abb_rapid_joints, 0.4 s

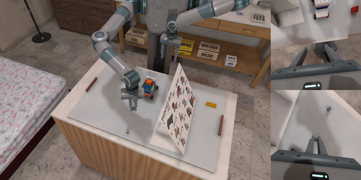R joints 85 28 -92 69 -93 84 38, 742 -220 922, 0 0 -100, 6 -100 0, 14. L joints 120 13 -113 130 -76 60 85, 394 11 1032, 0 0 -100, -38 -93 0, 80. Torso joints 739. Base. Camera 1431 -167 1876, -66 -4 -75, -3 100 -2
T_ROB_R: MoveAbsJ [84.8,28.3,-91.5,69.0,-93.2,84.2,37.5], vmax, fine, tool0;
T_ROB_R: g_MoveTo 14.3;
T_ROB_L: MoveAbsJ [119.7,12.7,-113.4,130.0,-76.3,60.2,85.4], vmax, fine, tool0;
T_ROB_L: g_MoveTo 80.4;
Set_torso [738.8];
Set_base [0.0,0.0,0.0];

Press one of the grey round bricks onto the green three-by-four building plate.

T_ROB_R: MoveAbsJ [90.5,29.5,-89.8,82.9,-90.0,90.3,19.1], vmax, fine, tool0;
T_ROB_R: g_MoveTo 0.0;
Set_base [0.0,0.1,0.0];
